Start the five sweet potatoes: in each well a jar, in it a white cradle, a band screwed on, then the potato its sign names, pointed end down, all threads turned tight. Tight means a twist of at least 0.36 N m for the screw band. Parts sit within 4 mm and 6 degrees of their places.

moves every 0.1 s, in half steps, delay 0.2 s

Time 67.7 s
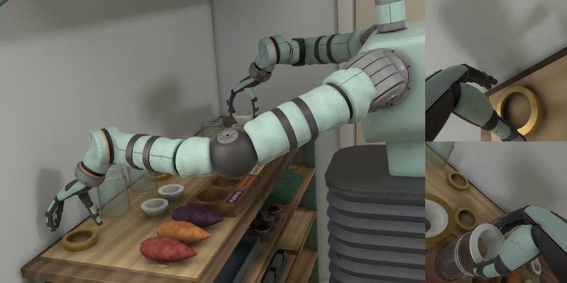C517 R514588606500600500414500551061t513504605i518577605m503577605e563555662 L414616505500600500600500499081t512511603i518413605m503410606e504572472

hold
hold
Rt500517499m501495500
hold
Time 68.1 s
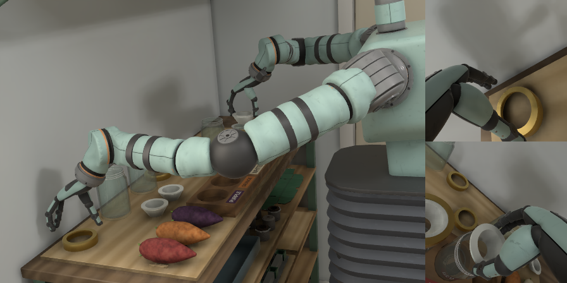C517 R514588606500600500414500551061t513504605i518577605m503577605e563555662 L414616505500600500600500499081t512511603i518413605m503410606e504572472

hold
hold
hold
hold
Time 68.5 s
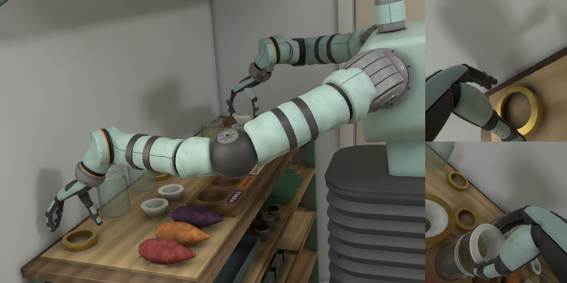C517 R514588606500600500414500551061t512504605i518577605m504577605e563555662 L414616505500600500600500499081t512511603i518413605m503410606e504572472

hold
hold
hold
R504508500502500499500 L505506502
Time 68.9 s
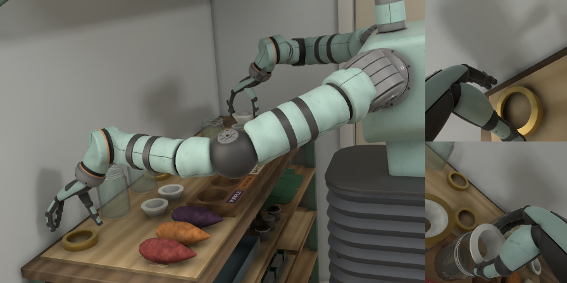C517 R514588606500600500414500551061t512504605i518577605m504577605e563555662 L414616505500600500600500499081t512511603i518413605m503410606e504572472

R504520500505500497500 L505520502
R503526501505500497500 L503528501
R503528501 L503530501500502500500t500496501i499502500m500503499
R503524501 L504522503t500490501i499507500m500508499
